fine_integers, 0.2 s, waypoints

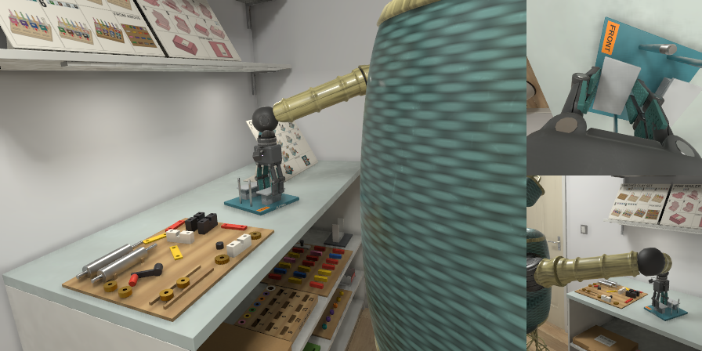R 784 -251 65, 0 -1 -100, 100 9 0, 54. Base. Camera -102 480 395, 76 -60 -24, -63 -77 -7
78434,-25104,6496,21209,23132,-74,5445,0,0,0

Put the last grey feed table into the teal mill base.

78442,-25136,6379,21253,23178,-13,6018,2,0,0
